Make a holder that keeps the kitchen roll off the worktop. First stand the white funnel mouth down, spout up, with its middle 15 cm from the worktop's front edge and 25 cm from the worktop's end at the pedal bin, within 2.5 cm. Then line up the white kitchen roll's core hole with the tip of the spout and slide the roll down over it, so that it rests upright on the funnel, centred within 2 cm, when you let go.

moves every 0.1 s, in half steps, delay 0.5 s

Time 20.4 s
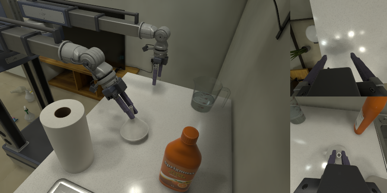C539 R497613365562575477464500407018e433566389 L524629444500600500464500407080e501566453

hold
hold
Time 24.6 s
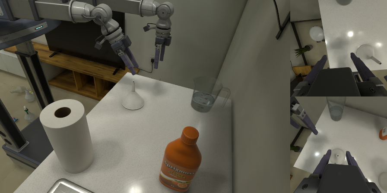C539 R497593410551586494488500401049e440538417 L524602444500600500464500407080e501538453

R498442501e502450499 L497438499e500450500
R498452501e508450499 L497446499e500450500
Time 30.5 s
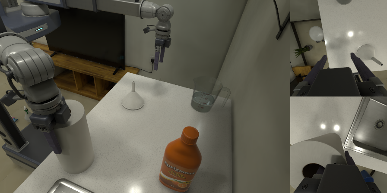C539 R449606321500600500488500401040e430543337 L524606444500600500464500407080e501543453

hold
hold
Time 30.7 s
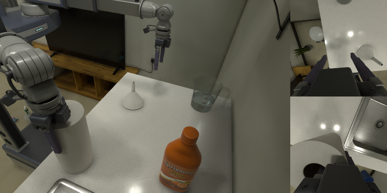C539 R449606321500600500488500401037e430543337 L524606444500600500464500407080e501543453

R499494503 L501494502
R499486503e498488501 L501486502e500488500
R499470503e498474501 L498470501e500474500
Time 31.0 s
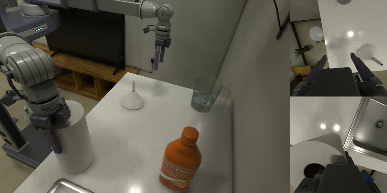C539 R449606321500600500488500401035e430543337 L524606444500600500464500407080e501543453

R498456501499500498497e498460501 L496456502e498460501
R498440501499500498496e498452501 L496442502e498452501
R498430501500500500508e498450501 L498432501e500450500
R498432501e501448497 L501434502e500448500
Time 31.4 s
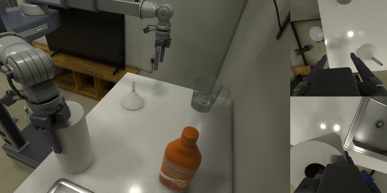C539 R449606321500600500488500401035e430543337 L524606444500600500464500407080e501543453

R499432503e500450500 L500434500e500450500
R499432503e498450501 L499434503e500450500
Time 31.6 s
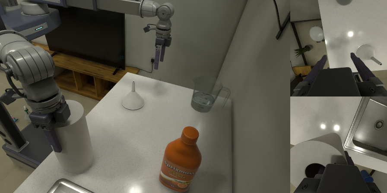C539 R450604321500600500488500401035e430541337 L525604444500600500464500407080e501541453

R499430503500500500508e498450501 L498432501e498450501
R498434501e497450499 L498434501e498450501
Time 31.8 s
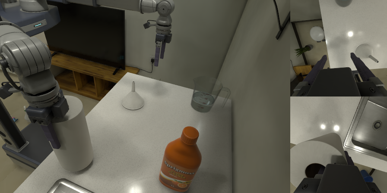C539 R449598321500600500488500401034e430534338 L524598444500600500464500407080e501534453

R498432501e497450499 L498432501e500450500
R498432501e497450499 L498434501e498450501
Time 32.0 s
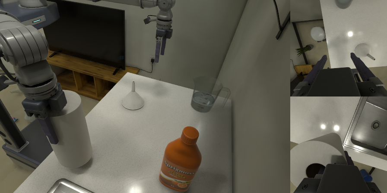C539 R449593321500600500488500401033e430529337 L524593444500600500464500407080e501529453

R498432501e497450499 L499434503e498450501
R499436503e497450499 L499438503e500450500
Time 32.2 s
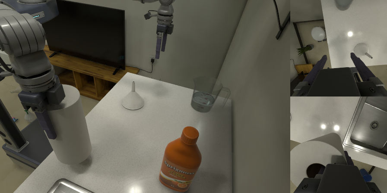C539 R450588321500600500488500401033e430524338 L524588444500600500464500407080e501524453

R499446503e498450501 L499446503e498450501
R499460503e498464501 L498462501e498464501
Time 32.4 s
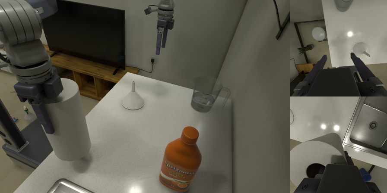C539 R450585321500600500488500401033e430522338 L524584444500600500464500407080e501522453

hold
L498496501
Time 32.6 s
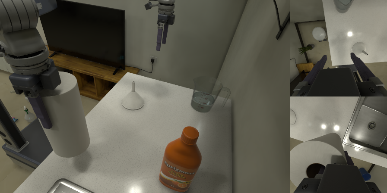C539 R450580321500600500488500401033e430517338 L524580444500600500464500407080e501517453

hold
hold
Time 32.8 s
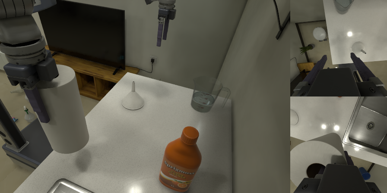C539 R450573321500600500488500401033e430509338 L524573444500600500464500407080e501509453

hold
R511496526
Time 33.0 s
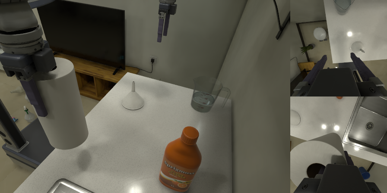C539 R450570321500600500488500401033e430507338 L524570444500600500464500407080e501507453

R525496552
R540496583
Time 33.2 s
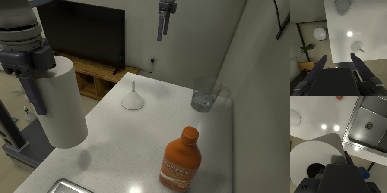C539 R450570321500600500488500401033e430507338 L524570444500600500464500407080e501507453

R549496598
R555496607
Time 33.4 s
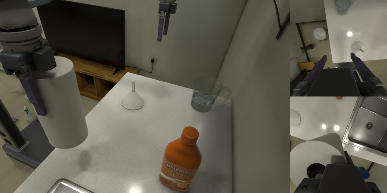C539 R450570321500600500488500401033e430507338 L524570444500600500464500407080e501507453

R556496609502500499500
R556496609
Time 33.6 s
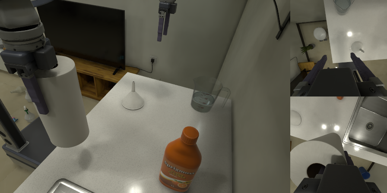C539 R452570325500600500488500401033e432507341 L524570444500600500464500407080e501507453

R556496609
R558496608
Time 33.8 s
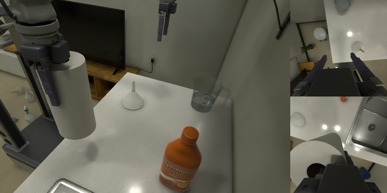C539 R456570334500600500488500401033e436507349 L524570444500600500464500407080e501507453

R558498608
R556498609
